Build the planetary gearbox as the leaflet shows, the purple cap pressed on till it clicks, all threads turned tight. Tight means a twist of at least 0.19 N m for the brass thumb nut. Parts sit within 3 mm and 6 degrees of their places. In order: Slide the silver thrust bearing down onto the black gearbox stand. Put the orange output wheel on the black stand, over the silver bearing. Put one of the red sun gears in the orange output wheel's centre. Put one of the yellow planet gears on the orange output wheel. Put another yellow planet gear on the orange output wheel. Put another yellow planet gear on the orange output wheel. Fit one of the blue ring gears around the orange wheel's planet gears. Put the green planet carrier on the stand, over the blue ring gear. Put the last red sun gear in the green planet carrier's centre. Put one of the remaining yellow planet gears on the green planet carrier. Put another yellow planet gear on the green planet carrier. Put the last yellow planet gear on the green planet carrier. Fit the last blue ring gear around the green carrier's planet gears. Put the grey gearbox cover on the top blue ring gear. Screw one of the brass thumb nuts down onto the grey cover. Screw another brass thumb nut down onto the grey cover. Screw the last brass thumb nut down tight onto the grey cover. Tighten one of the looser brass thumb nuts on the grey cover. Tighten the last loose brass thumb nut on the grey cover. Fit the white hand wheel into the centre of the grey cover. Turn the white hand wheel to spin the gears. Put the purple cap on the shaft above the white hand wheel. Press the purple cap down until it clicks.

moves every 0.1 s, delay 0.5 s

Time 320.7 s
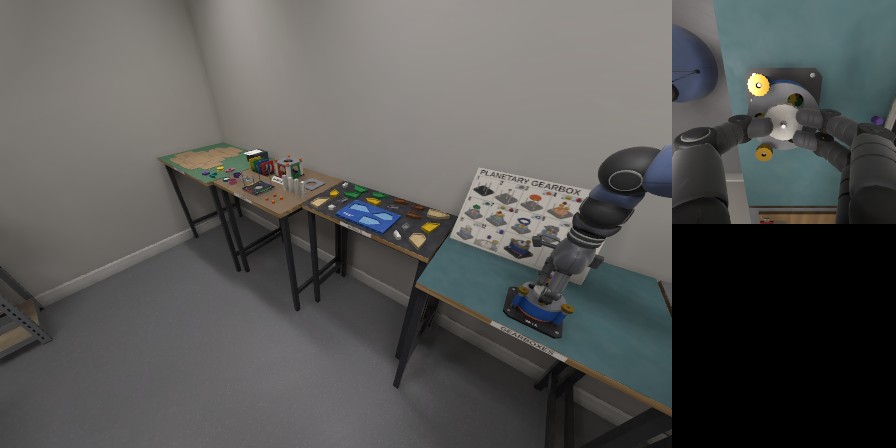C534 R648633364500600501567499575024t500476658i515523660m485522660e687510269

R500498498500453500500e494488503
R499498499500453501500
R499498499501453501500
R499499499501460500500e494490504
R500502499500477500500
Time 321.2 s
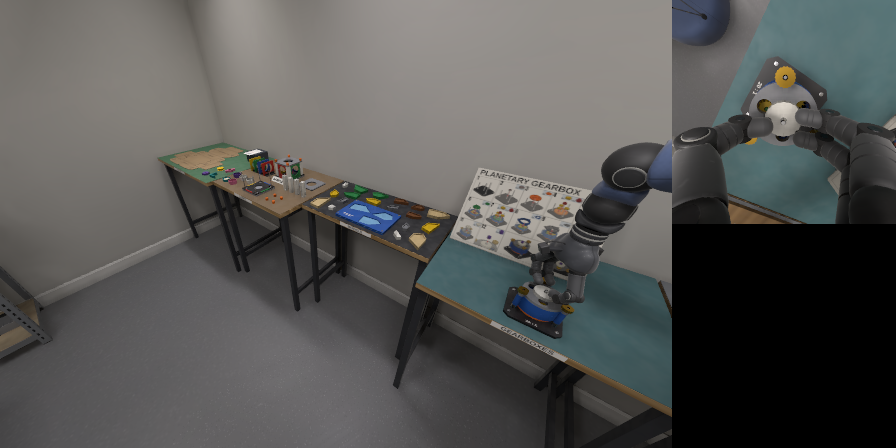C534 R648632364500600501507499600024t500476658i515522660m485522660e685504269

R499504500
R499504499
R499502498500507500500
R499500498500525499500
R499499499500541499500
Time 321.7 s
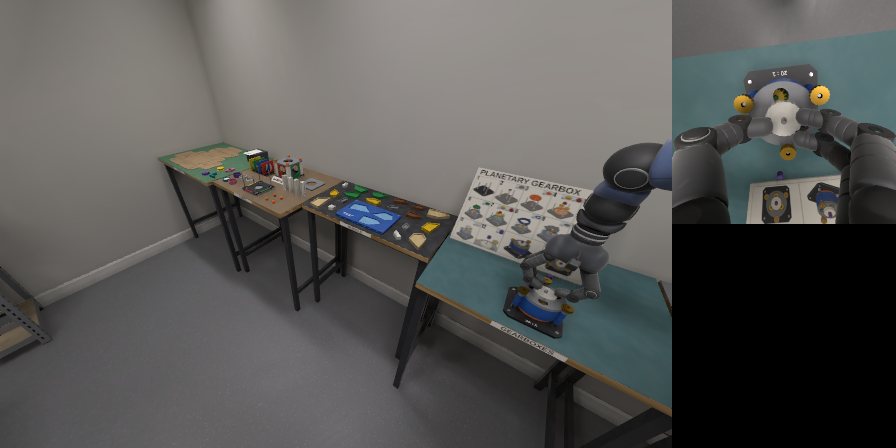C534 R648632364499600501429499571024t500476659i515523660m485522660e681496270

R499499500500546500500e508516497
R499499499500546500500
R498499499500546500500
R498499499500547500500m500501500
R499499499500546499500e505512501
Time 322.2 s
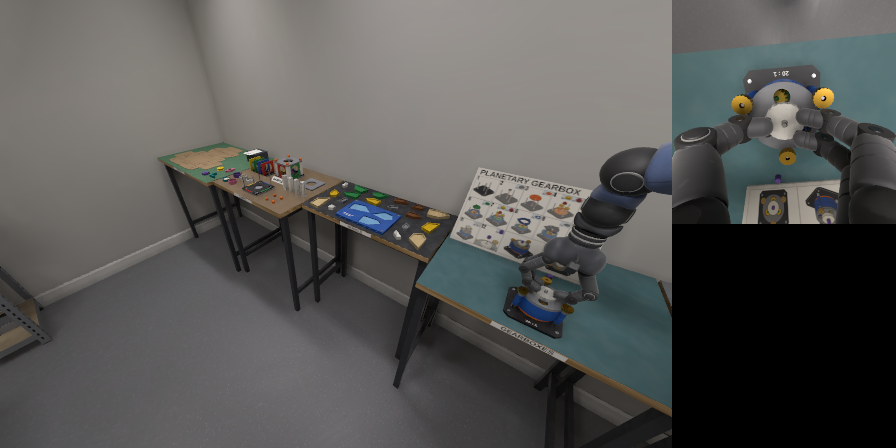C534 R648634363499600500438499578024t500476659i515523660m485522660e682499271

R499499499500546499500t500501500
R499498499500535500500
R499498499500516500500
R499499499500504500500
hold
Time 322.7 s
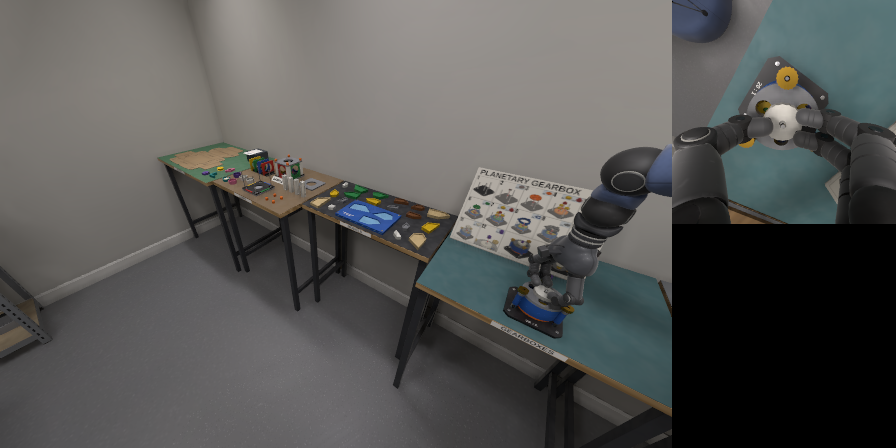C534 R648634364499600501521499598024t500476658i515523660m485523660e686507269

Rt500499500
R499496499
R499491499m500499500
R499490499500491500500
R500494499500474500500
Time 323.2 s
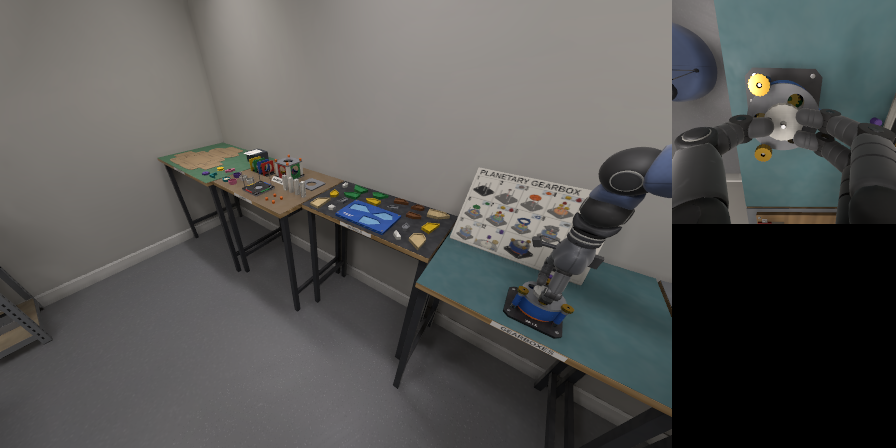C534 R648634364500600502566499575024t500477658i515523660m485523660e687510269

R500497499500463500500e496490502
R499498499500459500500
R499499499500459500500
R500499499501460500500
R500500499501469500500
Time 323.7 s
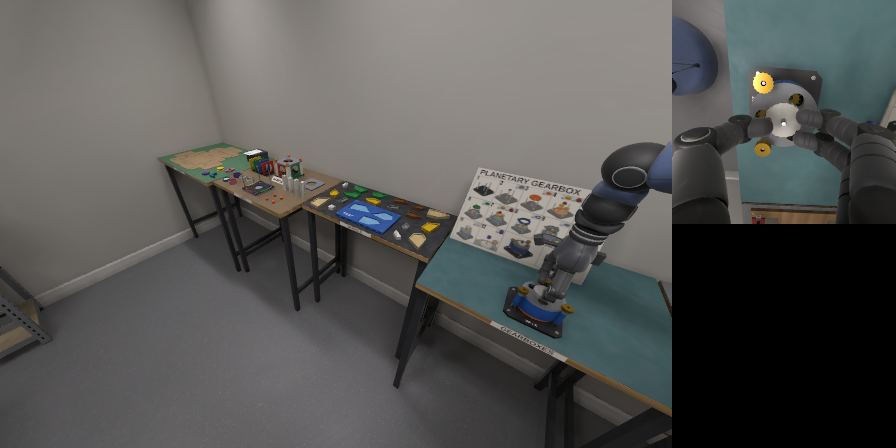C534 R648632364500600501557499582024t500476658i515523660m485522660e687508268

R499502498500485500500
R499504499e500502504
R499504499
R499502499500510500500
R499500499500526500500
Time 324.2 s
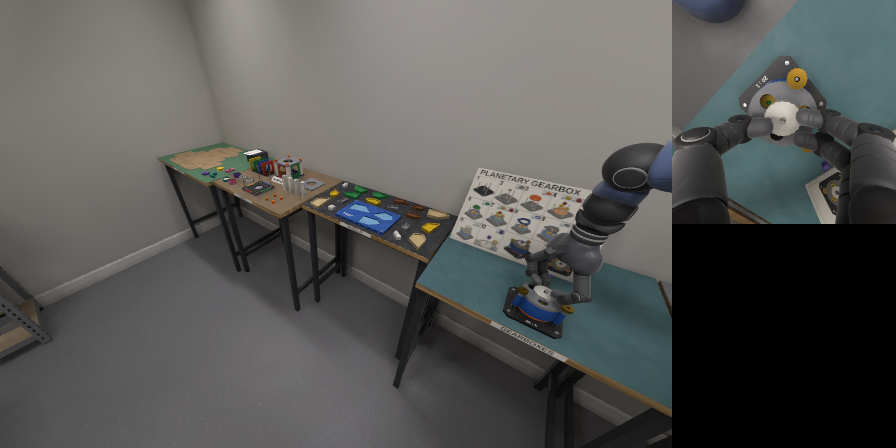C534 R648632364500600501485499599024t500476658i515523660m485522660e685503269

R499498499500537500500
R499498499500541500500
R499499499500541500500e505512499
R498499499500541499500
R499498499500532499500
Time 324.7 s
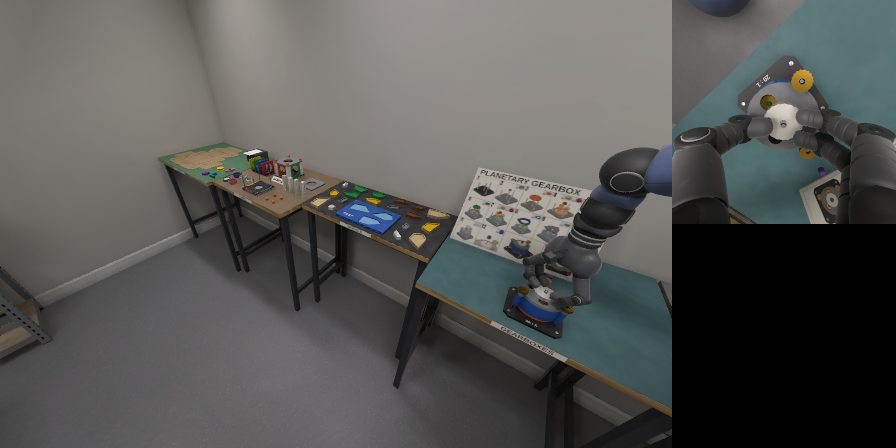C534 R648634364499600501488499599024t500476658i515523660m485522660e684503270

R499499499500515500500
hold
hold
hold
R499495499
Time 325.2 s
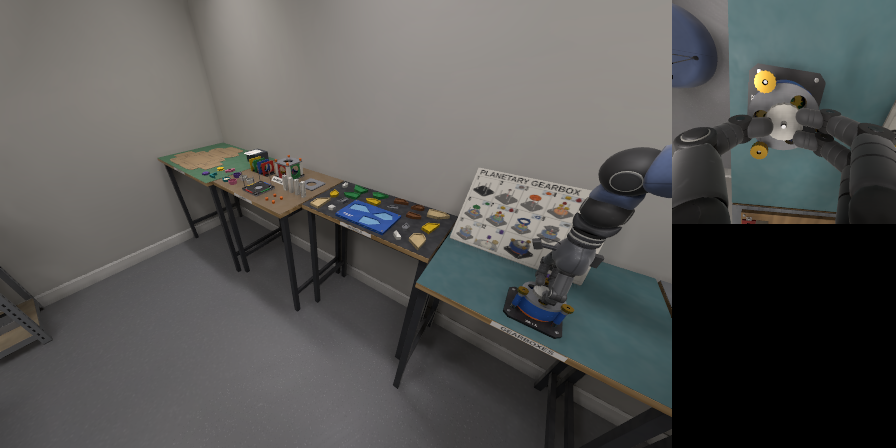C534 R648634364500600501560499580024t500476658i515523660m485522660e687509269

R499492499500497500500
R499493499500480500500
R500497499500461500500e495488502
R500498499501453500500
R499498499501453500500
R499499499500462500500
